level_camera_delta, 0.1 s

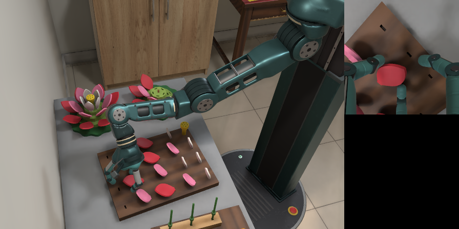R -118 1004 624, -11 98 -14, -63 4 77, 66, tips 0 -41 153, 35 20 152, -36 21 152. Base. Camera 1057, 2 74 68, 100 -3 0

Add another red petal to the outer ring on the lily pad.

R500500500500500500492t500505500i496498500m504498501 B500500500
